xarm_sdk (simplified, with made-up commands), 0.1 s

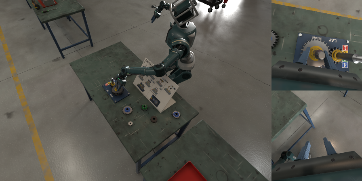R 344 -417 241, 49 9 -87, 19 -98 0, 45. L 557 525 82, 37 33 -87, 65 -76 -1, 45. Base. Camera 225 1366 1213, 11 -59 -80, -99 -17 -1
right.set_servo_cartesian([344.1, -417.0, 240.7, 179.7, -29.9, 11.3])
right.set_gripper_position(351)
left.set_servo_cartesian([556.8, 525.1, 81.6, -179.5, -29.9, 40.4])
left.set_gripper_position(349)
base.move(0.0, 0.0, 0.0)

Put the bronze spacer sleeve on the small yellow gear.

right.set_servo_cartesian([344.3, -416.6, 240.5, 179.7, -29.9, 11.3])
left.set_servo_cartesian([556.1, 525.3, 79.6, -179.3, -29.7, 40.4])
base.move(0.1, 0.0, 0.0)
